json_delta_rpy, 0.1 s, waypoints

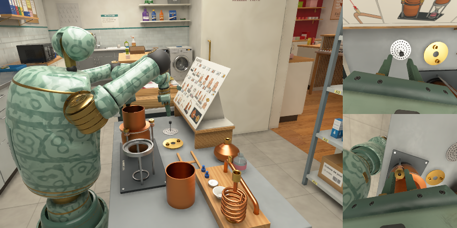R 336 73 172, -1 0 -100, 99 17 -1, 25. L 608 97 121, 12 -8 -99, -57 -82 0, 40. Base. Camera -22 -925 582, 50 79 -36, 84 -54 -3

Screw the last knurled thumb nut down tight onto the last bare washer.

{"right": {"position": {"x": 1.9, "y": 2.1, "z": 0.2}, "rotation": {"roll": 0.0, "pitch": -0.4, "yaw": -51.8}, "grip": 0.15}, "left": {"position": {"x": 0.3, "y": 0.8, "z": 0.1}, "rotation": {"roll": -0.1, "pitch": 0.0, "yaw": 0.7}}, "base": {"forward": 0.1, "left": 0.0, "turn_left": 0.0}}
